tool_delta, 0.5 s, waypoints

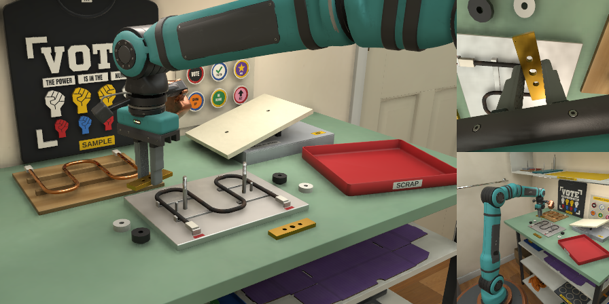R -136 351 844, 0 100 0, -79 0 62, 24. Camera 432, 1 34 94, 100 -2 0

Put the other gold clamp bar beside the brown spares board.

R556556536500500453476
